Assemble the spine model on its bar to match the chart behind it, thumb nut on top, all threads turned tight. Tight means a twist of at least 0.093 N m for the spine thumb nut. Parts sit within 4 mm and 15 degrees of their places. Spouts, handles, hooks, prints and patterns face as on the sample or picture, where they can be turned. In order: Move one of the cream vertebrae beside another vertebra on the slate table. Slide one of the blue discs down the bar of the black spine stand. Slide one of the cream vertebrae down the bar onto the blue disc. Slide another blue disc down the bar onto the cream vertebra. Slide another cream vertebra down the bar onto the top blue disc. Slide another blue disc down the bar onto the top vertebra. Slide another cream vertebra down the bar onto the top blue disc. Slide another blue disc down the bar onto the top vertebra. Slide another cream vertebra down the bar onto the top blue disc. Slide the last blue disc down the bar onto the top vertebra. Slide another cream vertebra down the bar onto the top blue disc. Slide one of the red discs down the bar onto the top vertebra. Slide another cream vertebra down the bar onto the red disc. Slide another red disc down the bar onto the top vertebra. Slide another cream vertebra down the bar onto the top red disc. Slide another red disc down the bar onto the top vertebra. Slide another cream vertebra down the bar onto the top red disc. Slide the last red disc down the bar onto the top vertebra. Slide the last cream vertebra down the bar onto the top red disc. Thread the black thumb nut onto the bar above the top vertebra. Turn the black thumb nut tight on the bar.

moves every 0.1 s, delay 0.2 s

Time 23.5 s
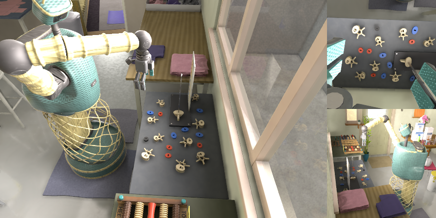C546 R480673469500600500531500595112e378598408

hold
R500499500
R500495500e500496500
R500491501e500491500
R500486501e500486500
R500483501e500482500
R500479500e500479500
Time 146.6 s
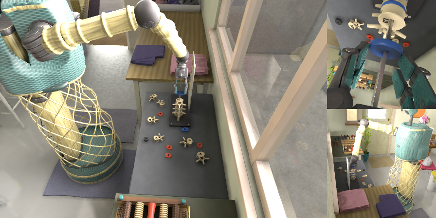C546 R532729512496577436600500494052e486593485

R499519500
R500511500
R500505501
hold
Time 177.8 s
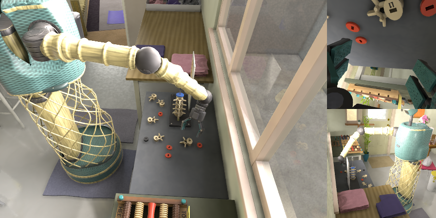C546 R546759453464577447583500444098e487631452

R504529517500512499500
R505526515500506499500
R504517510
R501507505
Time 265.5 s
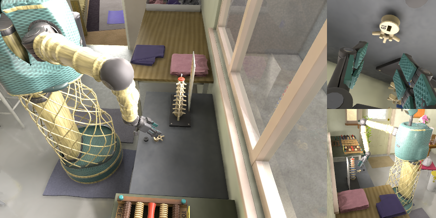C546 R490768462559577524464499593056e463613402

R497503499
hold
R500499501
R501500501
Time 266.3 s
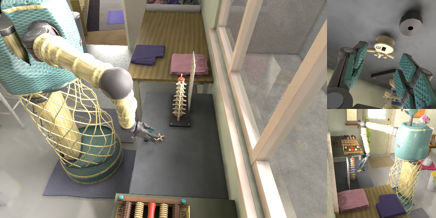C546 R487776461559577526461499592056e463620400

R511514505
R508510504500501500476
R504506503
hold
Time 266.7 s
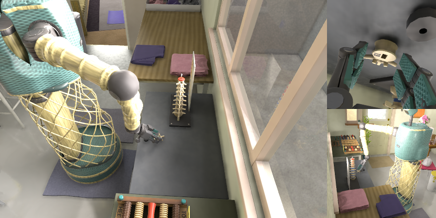C546 R493783463558577525461499592056e467626406

R500500500
hold
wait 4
R503488500
R506475499500501500500
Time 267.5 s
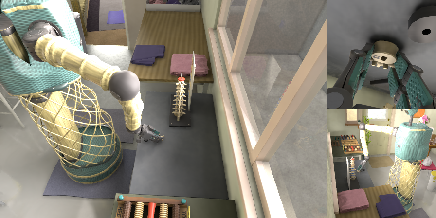C546 R494784464559577525462499592036e468628407

R512463497500506500500e494467494
R517458496500511499500
R520459495500515499500
R520463495500517500500
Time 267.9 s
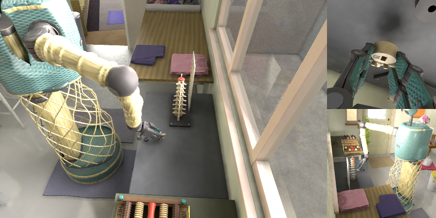C546 R495777463559577524463499593036e466619405

R520465497499518500500
R521464497499519500500
R520465498499520500500
R520465499500519500500
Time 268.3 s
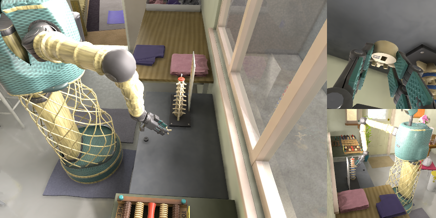C546 R505759461563577509488499599036e466604409

R520465501500519499500e503469521
R519464501499519499500e502469522
R518464502499519500500
R518464504500519500500
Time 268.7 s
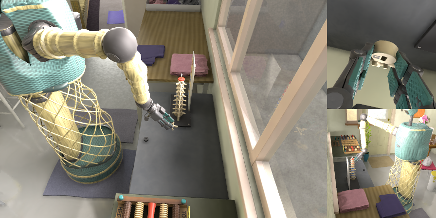C546 R513744460563577491516499599036e468590417

R518464506500519500500
R517464508499519500500e501471531
R516465510499519500500
R515465511500519500500
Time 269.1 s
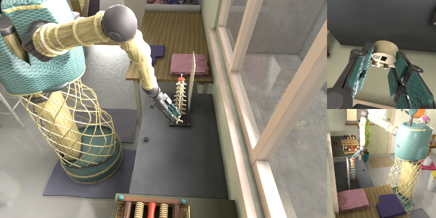C546 R521728461558577474542499591036e468576428

R513464513500519500500
R511465515499519500500
R511466518499519500500
R510467520500519500500e498487522
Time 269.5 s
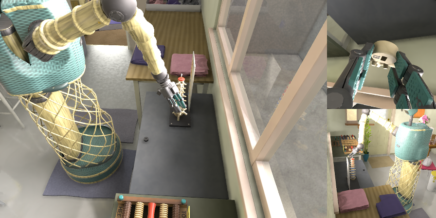C546 R527713465548577459566499575036e467564440

R508467522500519500500e499490520
R506469523500519500500
R505471527500519500500
R503473530500518500500
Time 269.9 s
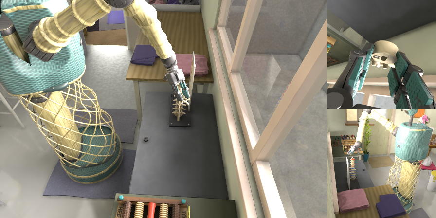C546 R531699473535577446584499554036e466557450

R502475532499518500500
R501478532500519500500
R500481534500519500500
R499483536500518500500
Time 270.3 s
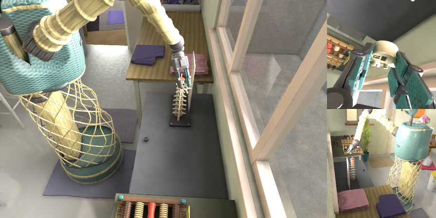C546 R533687485518577439596500528036e467555461

R498487540500515500500
R497491541500512500500
R497496535500508500500
R497499526500504500500
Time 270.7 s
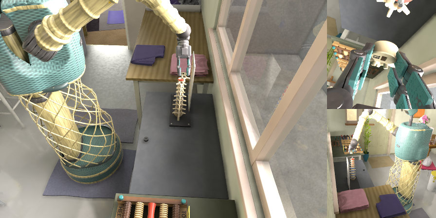C546 R533680501502577436600500502036e469556472

R498501514
hold
hold
hold
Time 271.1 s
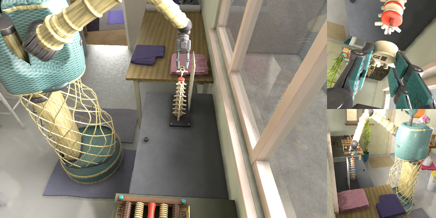C546 R531679513497577436600500494036e471559480

hold
hold
R500508500
R500517500500501500500
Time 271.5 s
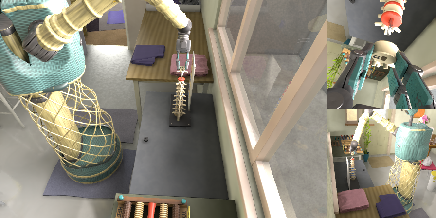C546 R531679513497577436600500495036e471559480

R500519500
R500515501
R499512501
R499512500
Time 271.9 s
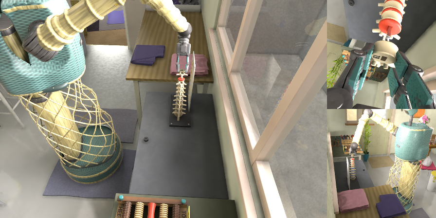C546 R532685513496577436600500494036e473562481

R500514500
R500516500
R500514501
R500510501
